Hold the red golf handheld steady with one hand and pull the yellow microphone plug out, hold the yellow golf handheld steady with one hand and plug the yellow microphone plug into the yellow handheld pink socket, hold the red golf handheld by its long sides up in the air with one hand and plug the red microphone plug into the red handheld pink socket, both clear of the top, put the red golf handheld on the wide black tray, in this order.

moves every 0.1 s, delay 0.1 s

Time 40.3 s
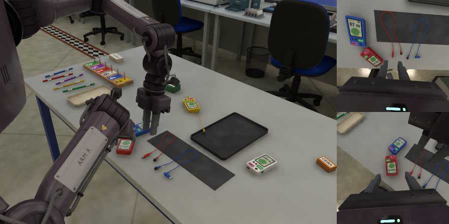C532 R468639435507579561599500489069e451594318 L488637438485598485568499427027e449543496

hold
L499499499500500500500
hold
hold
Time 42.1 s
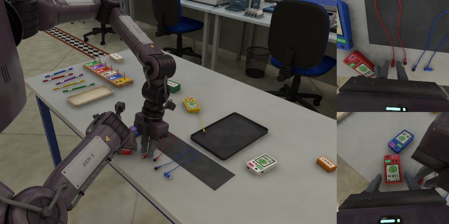C532 R468653443507579561599500488066e449596326 L487654435485598486570500428021e454550492

R499499499
R499499499500500500460 L499499500500499500479
R499499499500500500460
R499499499500500500460 L499499499
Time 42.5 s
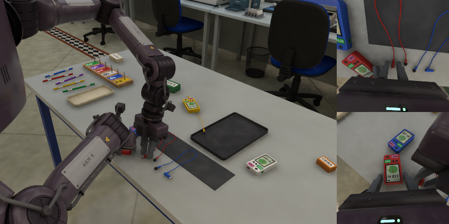C532 R468653443507579561599500488050e449596326 L487655436485598485570500429021e453550493

R499499499500500500490
R499499499500500500490
R499499499500500499490
hold
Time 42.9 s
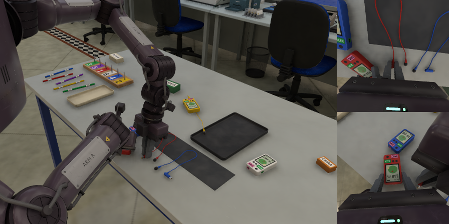C532 R468653443507579561599500488049e449596326 L487655435485598485570500429008e453550493

hold
hold
hold
R500489499501500501500 L500487499
R501479498501502502500 L503475498498498499500
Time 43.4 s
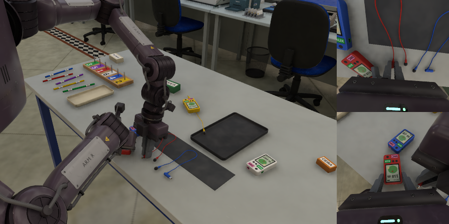C532 R468652443507579561599500488049e449595325 L487653435485598485570500429008e453549493

R505470494502509505500e499501497 L513468495493493498500
R509467490503517509500e495505495 L524467492488487498500
R513478487504522513500e491508493 L531478491484482497500
R516491487505525515500e488511493 L533490491482480496500
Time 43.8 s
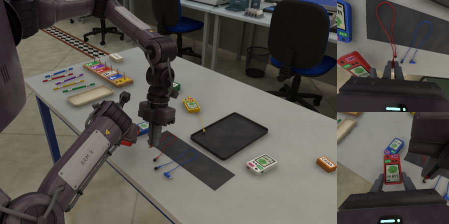C532 R473640439512577562591517462049e447597322 L498640432495593464584484448008e447546497

R518498487506526516500e486513493 L527492495484481496500
R518500488507526517500 L520488498486482497500
R518499489509524518500 L513482501488483497500
R518498491511523518500 L507479502490484497500
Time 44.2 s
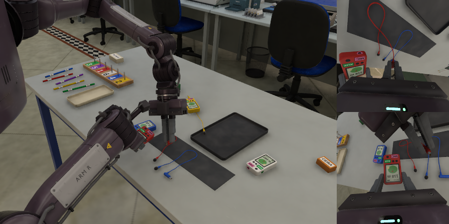C532 R481640435515574565567541438049e441603320 L506636432509585448592473473008e439546501

R519497493512522519500 L503477499492486497500
R520496494512520519500 L500479494493489498500
R518495495512517516500 L499482489495492499500
R514496497510514513500 L498485485497495499500
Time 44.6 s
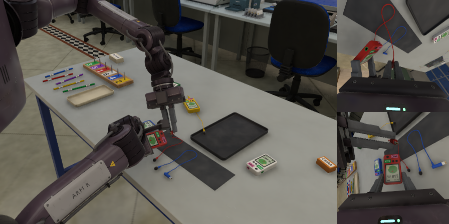C532 R489638432516567573531566432049e435606320 L507627430522579442595468492008e430544504

R509497498506508508500 L497487483498497499500
R503497499503504503500 L496490484
L497495490
R499499499501500500500
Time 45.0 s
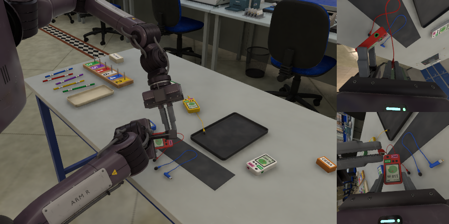C532 R492638432518564575520572434049e433607320 L507623424524578442594467496008e430544504

hold
L499499499
hold
R501497498 L504498500502502498500
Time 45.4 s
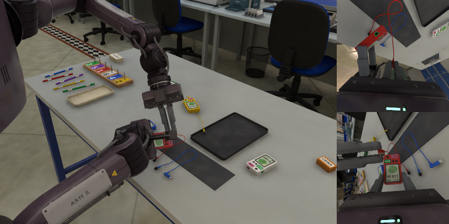C532 R492638432517563576520573435049e433607320 L507623424524578442594468496008e430544504

R504493496501498499500e503498503 L514498502506507495500
R510489493502496498500 L526498506510512491500
R516485490503495497500 L537499509512517486500e529498490
R519482487504494496500 L541500514510520482500
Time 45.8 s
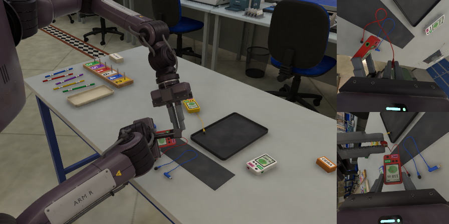C532 R497634430515561578525574437049e436605320 L518623427525581448587457475008e439544501

R520481487505493496500 L539501518504522479500
R519480487505493496500 L529505521497521478500
R517481488504494496500 L520507522490520478500
R513485491503495497500 L507506517488517481500
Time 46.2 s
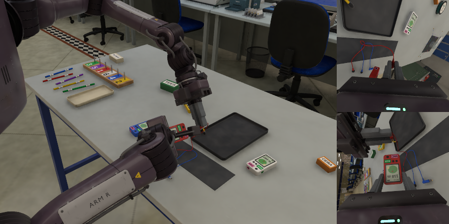C532 R506625424510554584536576446049e443601317 L532625437531568434553430453008e441546500

R509490493502497498500 L495504506490513486500
R504494495 L489502497493508491500
L487500493
L490499493499501499500
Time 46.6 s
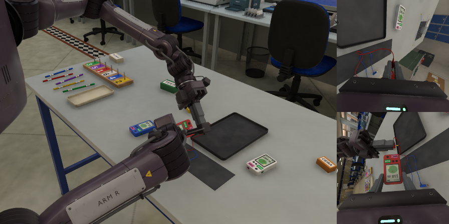C532 R508623423509553584538576448049e446599317 L528626436531559425540420454008e438547501

hold
hold
L499499499
hold
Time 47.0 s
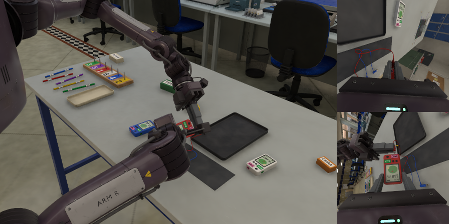C532 R509623423509553584538576448049e446599317 L528627435531558425540420454008e438547501

hold
L498499498503501502500
R499499499 L497499497506501505500
L496499496505501504500
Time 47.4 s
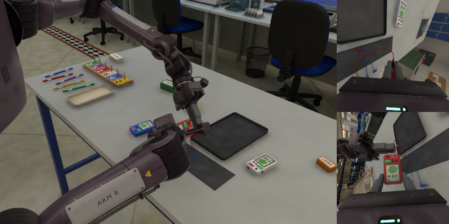C532 R508623423509553584538576448049e446599317 L528626435528563427542424451008e439547501

L495499496
R499498499 L494499496
R500497500501500499500 L493499496500501501500
L494499496
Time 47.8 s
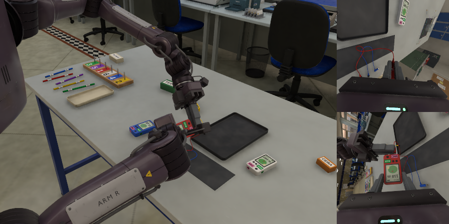C532 R508623423508553584539576448049e446599317 L526626434527565428543426449008e439547501

R502498500
hold
hold
hold
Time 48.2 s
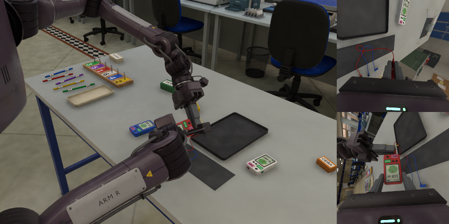C532 R508623423508553584539576448049e446598317 L526626434527565429543426449008e439547501

R503496500501502499500 L492500493499502501500
R506495501 L489501491498502502500
R507494501502503498500 L487501490496503501500
R508494502 L486502489494504500500
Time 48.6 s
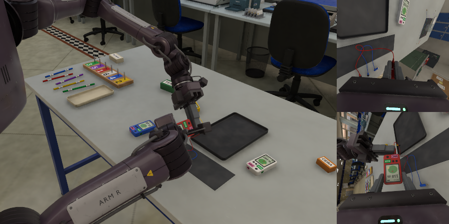C532 R508623422508553584538577448049e446598317 L526626434528563428542424451008e438547501

L486502489493504499500
R508494503 L488502491493503499500
L489502492494503498500
L489502492495503499500
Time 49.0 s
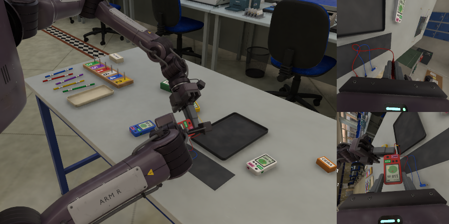C532 R509623422508554584538576448049e447598317 L525626433532555423538418457008e436548502

R507495502 L488502492499504502500
R506496502 L489502492504504505500
R502498500502501498500 L494501495504502504500
R499501500501500499500 L499500499502501501500
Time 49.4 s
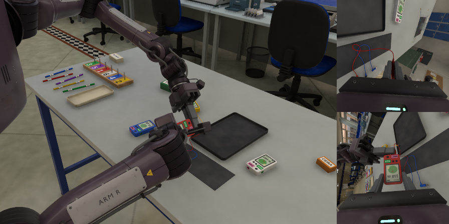C532 R509623422508553584538577448049e446598317 L525626433531558424540420455008e436547502

R498502500500500499500 L500500501
L500499501501500500500
hold
hold
